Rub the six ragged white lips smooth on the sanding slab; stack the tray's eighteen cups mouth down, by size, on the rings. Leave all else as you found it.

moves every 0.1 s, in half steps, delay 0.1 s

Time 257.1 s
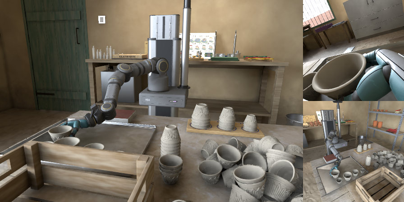C515 R413586443469541414406500533061t512503605i518577605m503574605e461535545

R522472509516496495500
R547460519532490489500
R578460532553484484500e477418533
R601468543571478479500e484416528
R617478549582474478500
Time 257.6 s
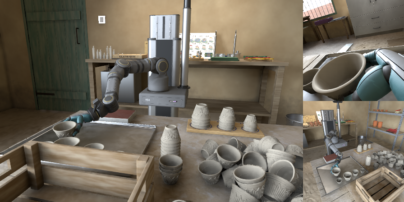C515 R419582445475554419405500530060t512503605i518577605m503574605e458527548

R625484549588472481500
R630488548590470484500
R631490547591470487500
R631492547590472489500e545476453
R622496542584474492500e549494446
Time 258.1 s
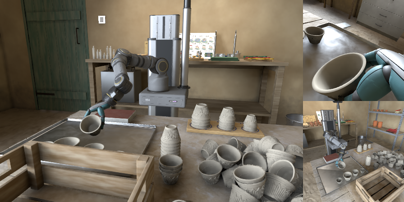C515 R443580456494591460401499512060t512503605i518577605m503574605e461514547

R609504536574478494500
R586512529559482498500
R559520520543488499500
R534518512527492500500
R517512506
